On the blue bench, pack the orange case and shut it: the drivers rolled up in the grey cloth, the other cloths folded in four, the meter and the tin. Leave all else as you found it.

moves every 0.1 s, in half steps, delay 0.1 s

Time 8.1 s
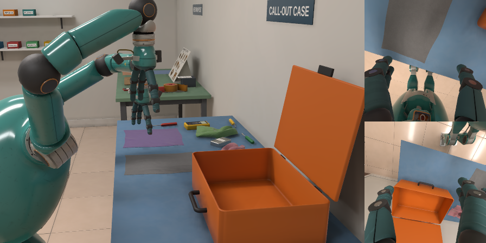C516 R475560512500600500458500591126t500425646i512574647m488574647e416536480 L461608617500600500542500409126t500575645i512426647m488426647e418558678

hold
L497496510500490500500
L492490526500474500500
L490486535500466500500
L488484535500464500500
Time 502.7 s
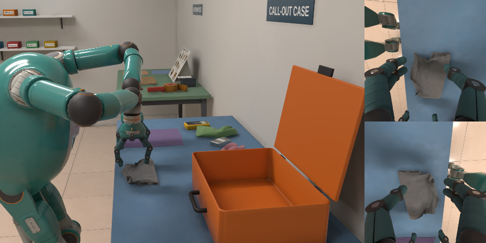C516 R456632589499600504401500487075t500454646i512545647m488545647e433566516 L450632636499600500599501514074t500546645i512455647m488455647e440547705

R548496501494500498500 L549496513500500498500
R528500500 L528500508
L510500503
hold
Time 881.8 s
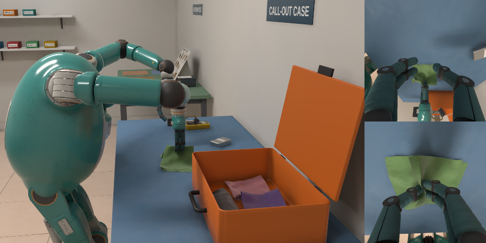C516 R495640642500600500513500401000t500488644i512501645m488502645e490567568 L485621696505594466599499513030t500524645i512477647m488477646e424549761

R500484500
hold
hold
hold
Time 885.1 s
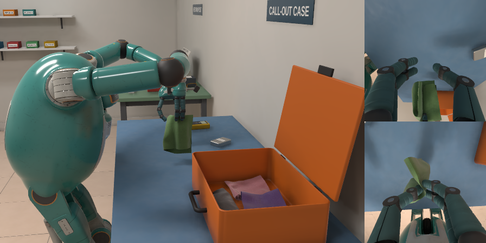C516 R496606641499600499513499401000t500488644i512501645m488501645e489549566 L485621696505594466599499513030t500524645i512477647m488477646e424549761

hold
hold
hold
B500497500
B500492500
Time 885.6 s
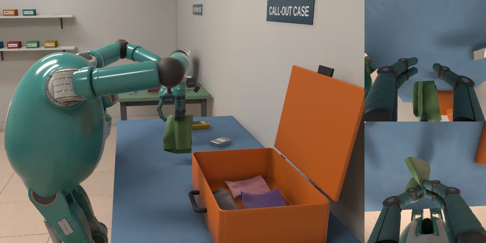C516 R496607641499600499513499401000t500488644i512501645m488501645e489549566 L485621696505594466599499513030t500524645i512477647m488477646e424549761

B500486500
B499481499
B499476499
B499472499
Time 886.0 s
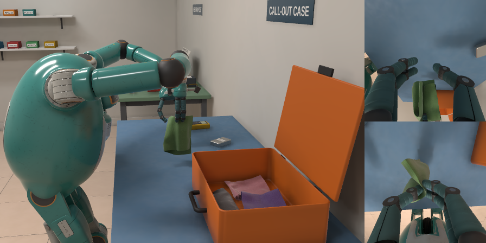C516 R496607635499600499513499401000t500488644i512501645m488501645e489549561 L486622691505594466599499513030t500524645i512477647m488477646e425549755

B499468499
B499466499
B499465499
B499466499
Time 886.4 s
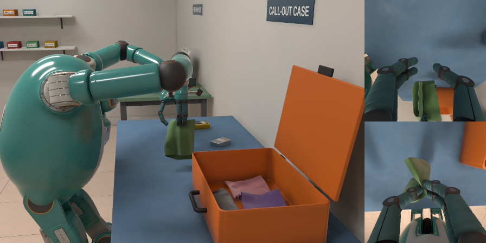C516 R498607621499600499513499401000t500488644i512501645m488501645e491549547 L487621677505594466599499513030t500524645i512477647m488477646e427549742

B499467499
B499468499
B499471499
B499475499
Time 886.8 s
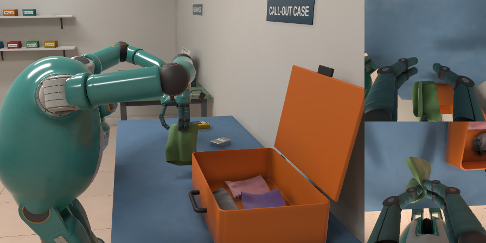C516 R499607606499600499513499401000t500488644i512501645m488501645e492549532 L489621662505594466599499512030t500524645i512477647m488477646e429549727

B500480499
B500486500
B500492500
hold
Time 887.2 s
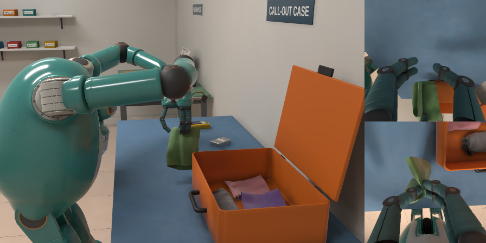C516 R500606597499600499512499401000t500488644i512501645m488501645e493549522 L490621652505594466599499512030t500524645i512477647m488477646e430549718

hold
hold
R510476503500512500500
R520452501500526500500
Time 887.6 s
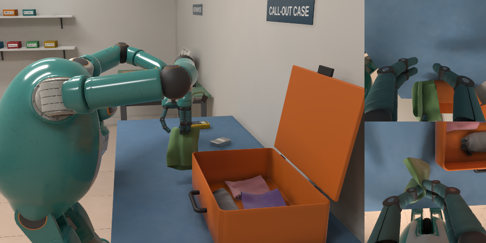C516 R500607596499600499512499401000t500488644i512501645m488501645e493549522 L490621652505594466599499512030t500524645i512477647m488477646e430549717

R522440501500530498500
R522444503500530498500
R522442505502530500500
R522446499502528500500
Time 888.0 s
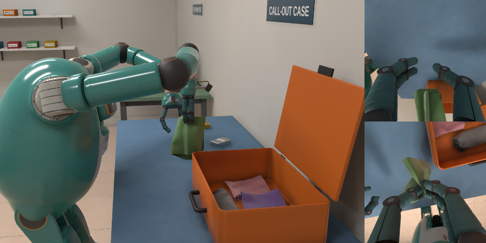C516 R505595597500600499491499400000t500488644i512501645m488501645e492542523 L490621652505594466599499512030t500524645i512477647m488477646e430549717

R530464476500530494500
R539482450501532490500
R544492439501532490500
R544492439501532490500
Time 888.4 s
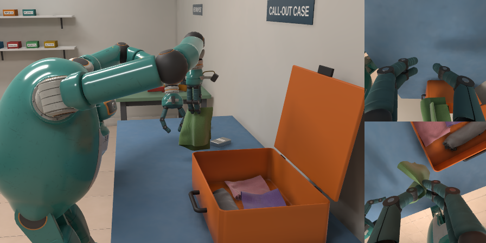C516 R512587592504600500468501405000t500488644i512501645m488501645e491538520 L490622652505594466599499512030t500524645i512477647m488477646e430549717

R544492441499532490500
R542492442499532490500
R542490440501532490500
R542490440501530490500
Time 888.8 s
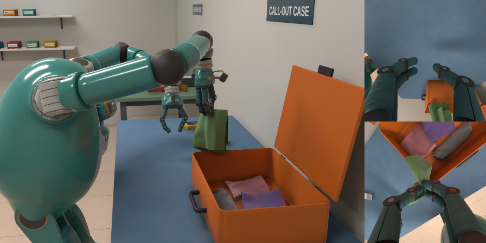C516 R522585578511599498446504416000t500488644i512501645m488501645e489537510 L490621652505594466599499512030t500524645i512477647m488477646e430549717

R544492441501532490500
R544492441501532490500
R540498436501528490500
R536504434503524490500
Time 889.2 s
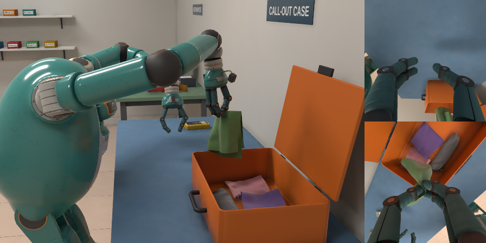C516 R532583565517598496428510431000t500488644i512501645m488501645e486536502 L490621652505594466599499512030t500524645i512477647m488477646e430549717

R536508434503522490500
R536508432503522490500
R536508434505522490500
R536508434505524490500e482500465
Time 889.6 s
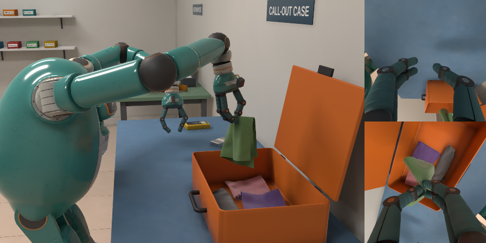C516 R540584550524597494418517445000t500488644i512501645m488501645e483538493 L490621652505594466599499512030t500524645i512477647m488477646e430549717

R536506434503524488500
R534506434503522490500
R534508432503522490500
R536508432503522490500
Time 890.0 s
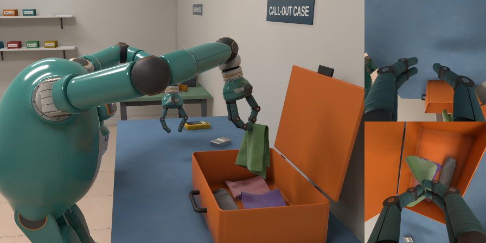C516 R548586536530595492411524461000t500488644i512501645m488501645e479539486 L490621652505594466599499512030t500524645i512477647m488477646e430549717

R536508432503524490500
R536510438505522490500
R533526450503516490500
R530540464500510492500
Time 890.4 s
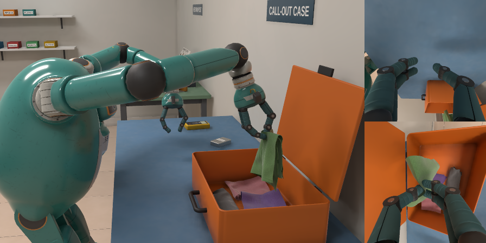C516 R556588521535593489408532477000t500488644i512501645m488501645e477541481 L490621652505594466599499512030t500524645i512477647m488477646e430549717

R530548470500506492500
R530546474500504492500
R528546472500506492500
R530548472500506492500
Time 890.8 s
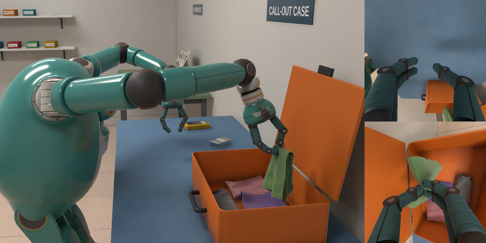C516 R563597513539591488409537483000t500488644i512501645m488501645e477546479 L490621652505594466599499512030t500524645i512477647m488477646e430549717

R530548472500506494500
R528544474500506494500
R515528483
R504508494
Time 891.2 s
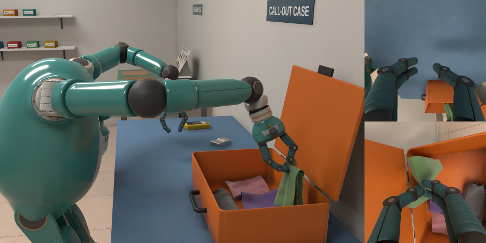C516 R569608507543589486410541488000t500488644i512501645m488501645e478551480 L490621652505594466599499512030t500524645i512477647m488477646e430549717

hold
hold
hold
hold
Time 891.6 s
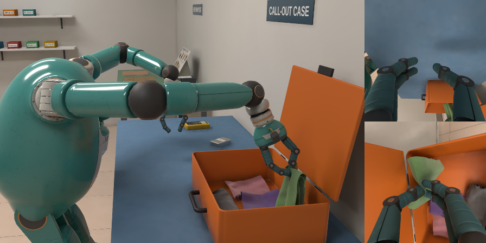C516 R570609507543589486410542488000t500488644i512501645m488501645e478552479 L490621652505594466599499512030t500524645i512477647m488477646e430549717

hold
hold
hold
hold
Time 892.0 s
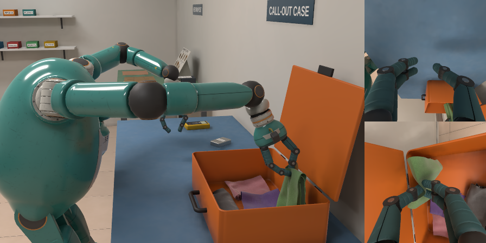C516 R570609507543589486410542488000t500488644i512501645m488501645e478552479 L490621652505594466599499512030t500524645i512477647m488477646e430549717

hold
hold
hold
hold
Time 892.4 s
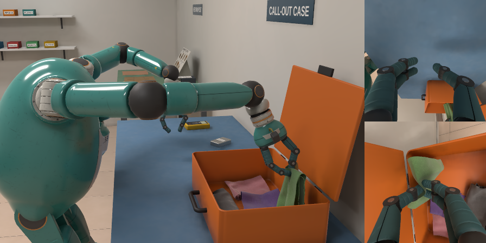C516 R570609507543589486410542488000t500488644i512501645m488501645e478552479 L490621652505594466599499512030t500524645i512477647m488477646e430549717

hold
hold
hold
hold
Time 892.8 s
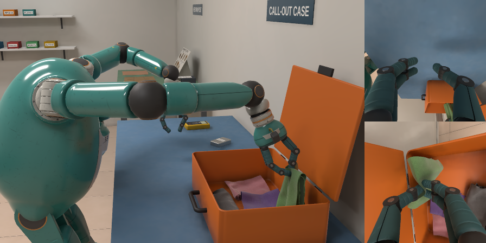C516 R570609507543589486410542488000t500488644i512501645m488501645e478552479 L490621652505594466599499512030t500524645i512477647m488477646e430549717

hold
hold
hold
hold
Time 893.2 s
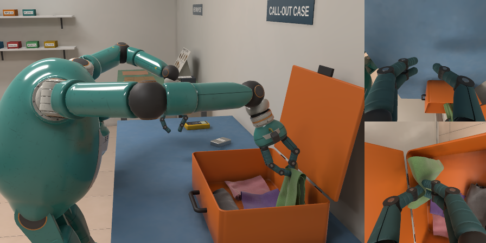C516 R570609507543589486410542488000t500488644i512501645m488501645e478552479 L490621652505594466599499512030t500524645i512477647m488477646e430549717

hold
hold
R512510501
R526520500
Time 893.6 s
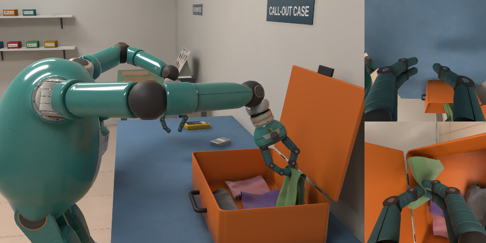C516 R570609506543589486410542488000t500488644i512501645m488501645e478552479 L490621652505594466599499512030t500524645i512477647m488477646e430549717

R530524502
R530522502502500498500
R528522500
R526522500
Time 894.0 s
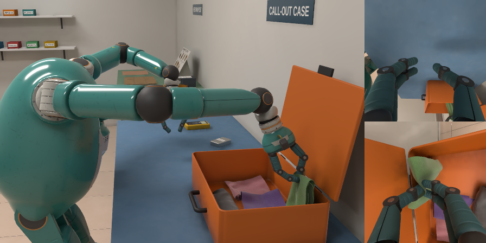C516 R577614507544589487410542488000t500488644i512501645m488501645e482555484 L490621652505594466599499512030t500524645i512477647m488477646e430549717

R516524501
R504526500
R498526500
R496524500
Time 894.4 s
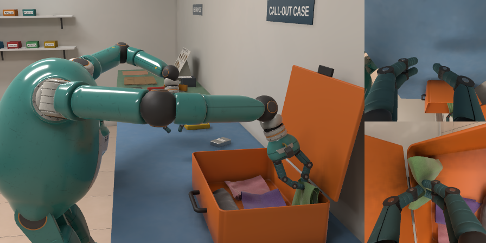C516 R579620507544589487410542488000t500488644i512501645m488501645e484558488 L490621652505594466599499512030t500524645i512477647m488477646e430549717

R490518497
R486510497
R482506497
R482508497
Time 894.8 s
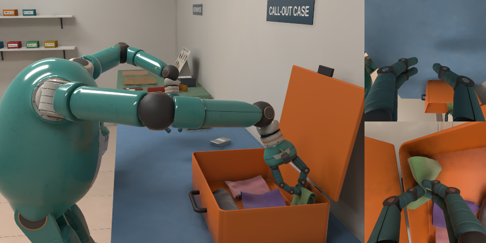C516 R577623506544589487410543488000t500488644i512501645m488501645e483560486 L490621652505594466599499512030t500524645i512477647m488477646e430549717

R482508497e491492487
R482508497
R480510497498500500500
R478518497
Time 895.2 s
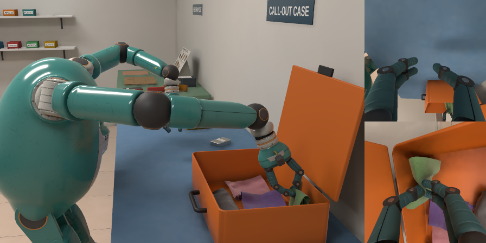C516 R573625506544589487410543488000t500488644i512501645m488501645e481558482 L490621652505594466599499512030t500524645i512477647m488477646e430548717

R480514497498502500500
R478514497498502500500
R478516497496502500500
R478516495
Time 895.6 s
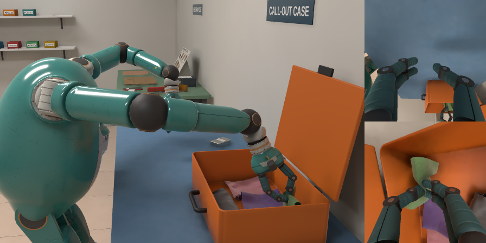C516 R568628505544588485410543488000t500488644i512501645m488501645e478559479 L490621652505594466599499512030t500524645i512477647m488477646e430549717

R480516495
R480518497
R480518497
R480518497
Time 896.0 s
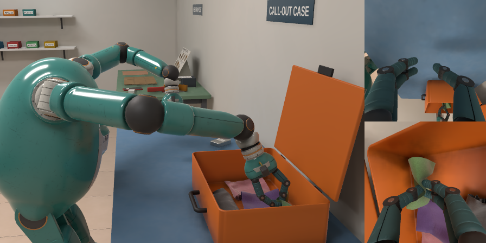C516 R564632504544588484410543488000t500488644i512501645m488501645e476559476 L490621652505594466599499512030t500524645i512477647m488477646e430549717

R480520497
R482518497
R490510497
hold
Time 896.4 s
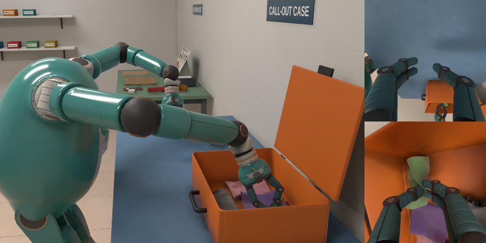C516 R560636503544588484410543488000t500488644i512501645m488501645e474560474 L490621652505594466599499512030t500524645i512477647m488477646e430549717

hold
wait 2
R494508500498500500500
R488514497498502498500
R484516495498502496500
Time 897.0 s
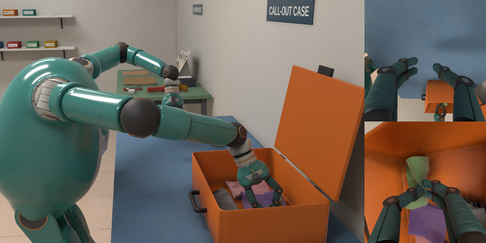C516 R559637503544588483410543488000t500488644i512501645m488501645e474561473 L490621652505594466599499512030t500524645i512477647m488477646e430549717

R484516495
R484516495498500498500
R486516495498500498500
R488514495498502498500
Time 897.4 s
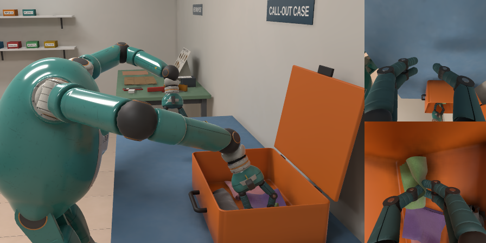C516 R555640502546587482411545488000t500488644i512501645m488501645e472562471 L490621652505594466599499512030t500524645i512477647m488477646e430549717

R488514495
R488512495498500498500
R488512497
R490512499500500498500
